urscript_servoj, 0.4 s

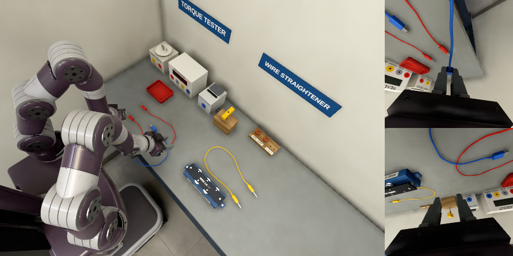R joints -37 12 41 117 53 -34 -13, 417 -48 136, 65 -7 -76, 10 99 -1, 38. L joints -14 30 16 143 52 -41 14, 350 235 112, 39 44 -81, -75 66 -1, 15. Torso joints 770. Base. Camera 222 -388 996, 33 33 -88, 74 -67 3
servoj([-0.6409, 0.2112, 0.7184, 2.0359, 0.9239, -0.5960, -0.2281]) # right
rq_move(152) # right
servoj([-0.2507, 0.5208, 0.2827, 2.5034, 0.9117, -0.7199, 0.2369]) # left
rq_move(215) # left
set_torso([0.770])
set_base([0.000, 0.000, 0.0000])

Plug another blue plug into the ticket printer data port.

servoj([-0.8673, 0.4810, 0.5534, 1.8667, 1.3011, -0.5649, -0.3755]) # right
servoj([0.1827, 0.4227, 0.3453, 2.5587, 0.2873, -0.7697, 0.1062]) # left
rq_move(255) # left
